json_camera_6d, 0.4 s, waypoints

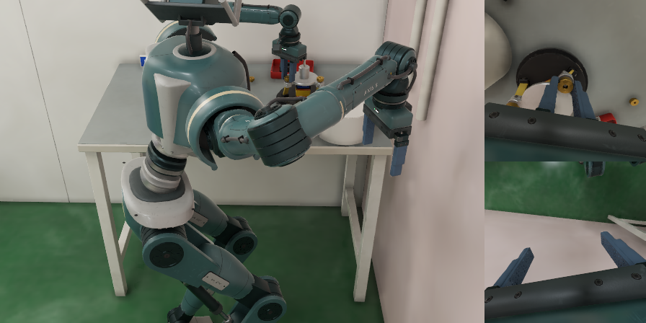R 287 -16 1171, 2 82 57, -29 -54 79, 110. L 154 -283 1895, 2 82 58, -72 -39 57, 23. Base. Camera 977, -2 -82 -57
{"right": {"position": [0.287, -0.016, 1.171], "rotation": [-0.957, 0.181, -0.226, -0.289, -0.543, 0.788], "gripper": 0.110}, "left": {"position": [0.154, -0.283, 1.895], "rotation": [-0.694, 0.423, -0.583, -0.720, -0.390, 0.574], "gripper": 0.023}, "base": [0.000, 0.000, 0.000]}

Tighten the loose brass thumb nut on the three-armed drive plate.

{"right": {"position": [0.287, -0.017, 1.171], "rotation": [-0.957, 0.181, -0.227, -0.289, -0.543, 0.788], "gripper": 0.110}, "left": {"position": [0.154, -0.284, 1.896], "rotation": [-0.995, -0.041, 0.093, 0.100, -0.575, 0.812], "gripper": 0.014}, "base": [0.000, 0.000, 0.000]}
